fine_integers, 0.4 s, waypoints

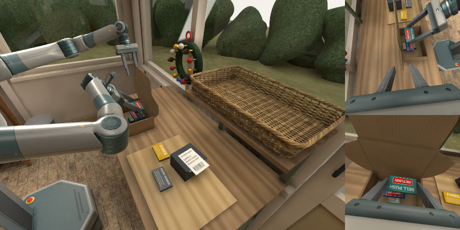R 688 -45 133, 73 -5 -68, -7 -100 0, 98. L 766 154 237, -2 -42 -91, -100 4 1, 50. Base. Camera 427 -770 642, 46 64 -61, 83 -56 3
68833,-4489,13301,28563,-973,12382,9804,76608,15446,23651,19338,-20168,4197,4995,0,0,0

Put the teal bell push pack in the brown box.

68934,-2064,9486,28526,-957,12397,9429,76604,15464,23646,19325,-20187,4202,4996,8,9,-2
